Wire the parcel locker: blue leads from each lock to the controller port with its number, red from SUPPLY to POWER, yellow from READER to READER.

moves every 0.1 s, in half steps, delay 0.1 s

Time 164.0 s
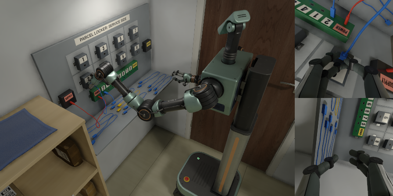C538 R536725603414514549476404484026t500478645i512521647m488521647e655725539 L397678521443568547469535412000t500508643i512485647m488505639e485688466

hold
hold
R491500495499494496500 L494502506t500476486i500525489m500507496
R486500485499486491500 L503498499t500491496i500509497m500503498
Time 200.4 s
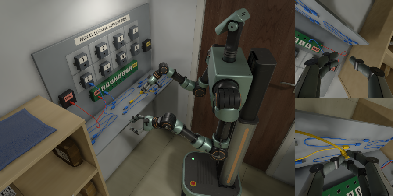C538 R476731567434574487481466408000t500494642i512513646m488495642e581730566 L462716465414540532486541410026t500522645i512478647m488479646e579732430

R513498454499462504500
R508502450499460504500
R500512449500460506500
R489520450499462508500
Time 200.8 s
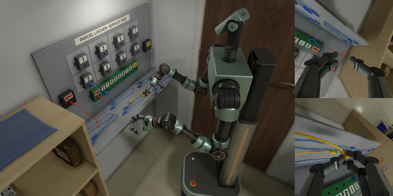C538 R478731557437571468508466406000t500494642i512513646m488495642e583730567 L462716465414540532486541410026t500522645i512478647m488479646e579732430

R479526455501462509500
R473524468504462508500
R468524481506462506500
R465528493507464504500
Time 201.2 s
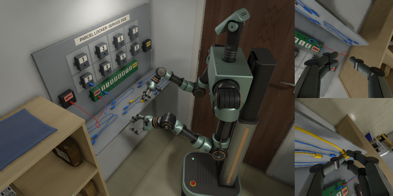C538 R474736548444569453535468412000t500494642i512513646m488495642e578729565 L462716465414540532486541410026t500522645i512478647m488479646e579732430

R466530502507470504500
R472528508503480503500
R480522508502490501500
R489514507502496501500
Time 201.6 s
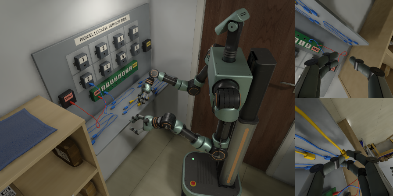C538 R468742547454569445554472421000t500494642i512513646m488495642e569726567 L462716465414540532486541410026t500522645i512478647m488479646e579732430

R497508503
hold
hold
hold
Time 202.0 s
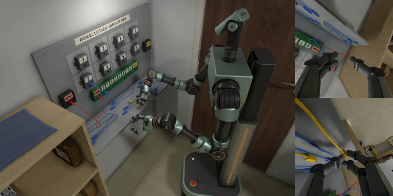C538 R466745548455569444556473421000t500494642i512513646m488495642e568725568 L462716465414540532486541410026t500522645i512478647m488479646e579732430

hold
Rt500523486i500469482
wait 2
R502508501
R502518501
R502522501
R500518500
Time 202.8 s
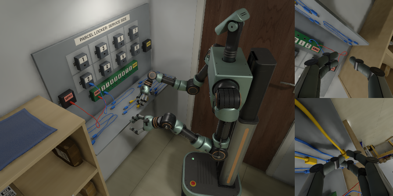C538 R466747548454569444556473421000t500493642i512513645m488495642e568726568 L462716465414540532486541410026t500522645i512478647m488479646e579732430

R500510500
R502504501t500518490i500476487m500487492
Rt500506497i500491496m500495497
R503500499t500499500i500501500m500501500
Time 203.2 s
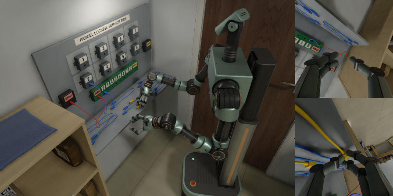C538 R466749548454569444556473421000t500493642i512513646m488496642e569726568 L462716465414540532486541410026t500522645i512478647m488479646e579732430

Rt500498500i500502500m500502500
Rt500498500i500503500m500502500
Rt500497500i500504500m500503500
Rt500490501i500510500m500519502
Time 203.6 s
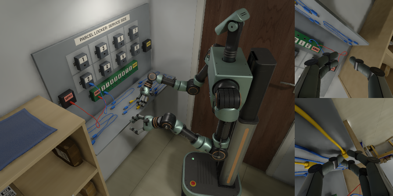C538 R466750548455569444556473421000t500490642i512516646m488498643e569726567 L462716465414540532486541410026t500522645i512478647m488479646e579732430

Rt500489503m500521503
Ri500505501m500519503
Rt500495502i500499501
R502496501t500497501m500505501
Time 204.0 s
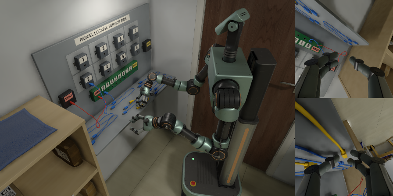C538 R466750548455569444556473421024t500480645i512524646m488518646e569726567 L462716465414540532486541410026t500522645i512478647m488479646e579732430

R502486501i500498500
R504474499
R505464497t500499500m500501500
R508464496
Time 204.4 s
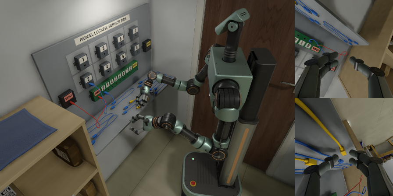C538 R466747548454569444556473421026t500478646i512522647m488521646e569726568 L462716465414540532486541410026t500522645i512478647m488479646e579732430

R505474497
hold
hold
hold
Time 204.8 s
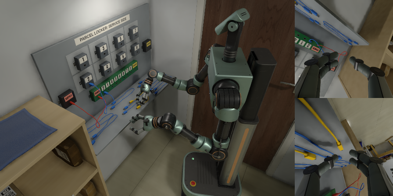C538 R467743548455570444556473421027t500477646i512521647m488521646e568726568 L462716465414540532486541410026t500522645i512478647m488479646e579732430

hold
R492502506500508500500
R482508511500516500500
R477512513500520500500
R479512512499518502500
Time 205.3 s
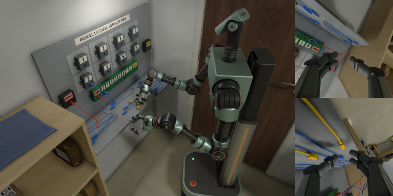C538 R465744549452570447551473418027t500477646i512522647m488521646e568725567 L462716465414540532486541410026t500522645i512478647m488479646e579732430

R489512509499512502500
R497512503
R502510501
R502506501
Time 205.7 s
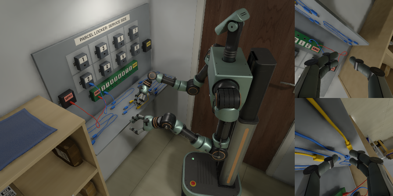C538 R461747551447569451544473414027t500477646i512522647m488521646e568726567 L462716465414540532486541410026t500522645i512478647m488479646e579732430

R499502504
R496502507
R493500508
R492500510i500498500
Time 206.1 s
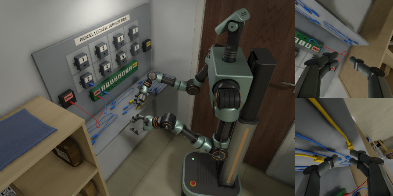C538 R461747552447569451544473414028t500477646i512523647m488521646e568725567 L462716465414540532486541410026t500522645i512478647m488479646e579732430

R492500510
R492502510i500497500
R495504509
R496504507
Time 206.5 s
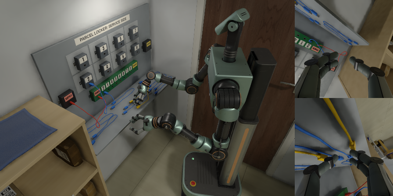C538 R459747553447569451544473414027t500477646i512522647m488521646e566725569 L462716465414540532486541410026t500522645i512478647m488479646e579732430

R496502505
hold
R502490501i500501500
R505482497
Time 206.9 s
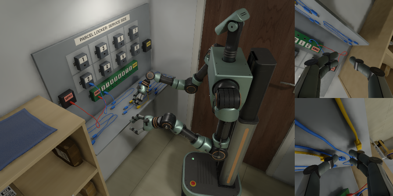C538 R458748555447569451544473414026t500477646i512520647m488521646e566724569 L462716465414540532486541410026t500522645i512478647m488479646e579732430

R511482493
R519486487
R523488487
R523486487
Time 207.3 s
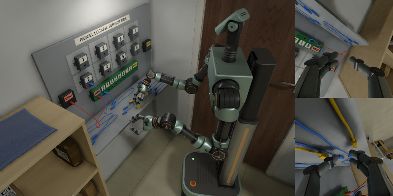C538 R460746554447569451544473414027t500477646i512521647m488521646e567725569 L462716465414540532486541410026t500522645i512478647m488479646e579732430

R525488487
R523490487
R516494490
hold
